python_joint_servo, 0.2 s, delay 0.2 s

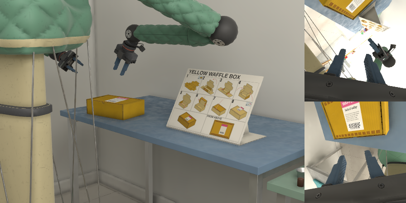R joints 51 47 -83 131 57 -60 -93, 499 -16 251, 5 49 -87, -8 -87 -50, 40. L joints 46 72 -82 110 -32 53 17, 530 279 245, -18 -92 -34, 53 -38 76, 40. Torso joints 930. Base. Camera -1231 -1297 509, 83 52 -19, 53 -85 -1
right.servo_j([0.893, 0.816, -1.454, 2.279, 0.990, -1.054, -1.621])
right.gripper.move(0.040)
left.servo_j([0.798, 1.254, -1.434, 1.915, -0.554, 0.924, 0.288])
left.gripper.move(0.040)
torso.move(0.930)
base.move(0.000, 0.000, 0.000)

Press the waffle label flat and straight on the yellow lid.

right.servo_j([0.893, 0.821, -1.454, 2.280, 0.992, -1.051, -1.625])
left.servo_j([0.798, 1.254, -1.435, 1.918, -0.556, 0.922, 0.290])
